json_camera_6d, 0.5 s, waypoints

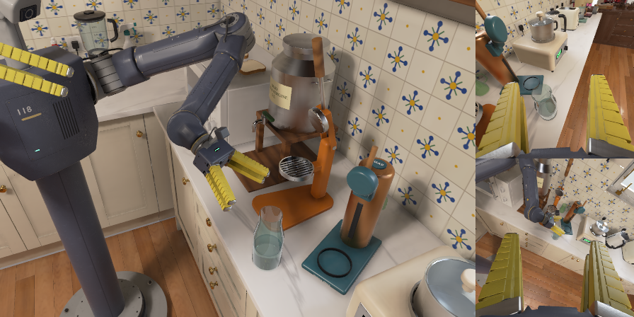R -293 -130 570, 69 18 70, 65 27 -71, 110. L 30 81 850, 70 68 -22, -62 43 -66, 110. Camera 849, 2 -80 -60
{"right": {"position": [-0.293, -0.130, 0.570], "rotation": [0.316, -0.946, -0.072, 0.646, 0.270, -0.714], "gripper": 0.110}, "left": {"position": [0.030, 0.081, 0.850], "rotation": [0.357, -0.597, -0.719, -0.617, 0.428, -0.661], "gripper": 0.110}}

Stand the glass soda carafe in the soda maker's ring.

{"right": {"position": [-0.293, -0.131, 0.570], "rotation": [0.316, -0.946, -0.072, 0.646, 0.270, -0.714], "gripper": 0.110}, "left": {"position": [0.017, 0.110, 0.916], "rotation": [0.501, -0.553, -0.665, -0.368, 0.560, -0.743], "gripper": 0.110}}
